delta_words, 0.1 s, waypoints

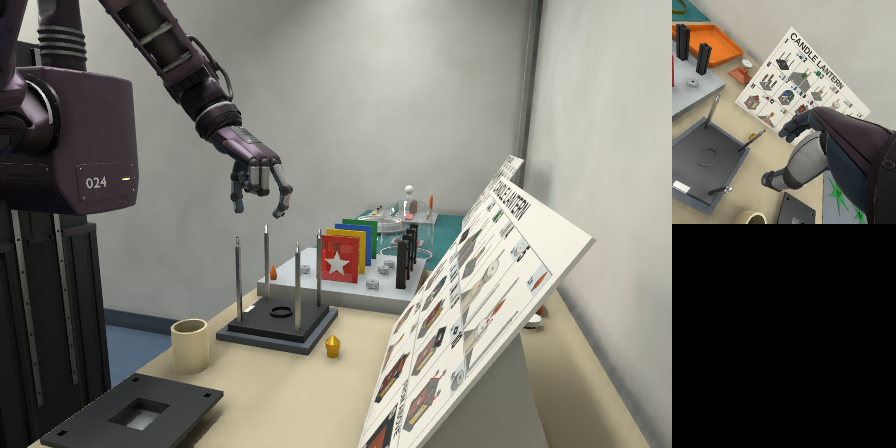R -109 101 606, 0 100 1, 94 0 -34, 51, tips 13 7 105, 20 70 106, 5 72 105, -9 34 56, -18 32 51. Base. Camera 287, 0 20 98, 100 -2 0

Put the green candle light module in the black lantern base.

R right 6 down 19 near 29 ccw 2 close 2t500503500i500498500m500499500r500499500l500500500 B500500500
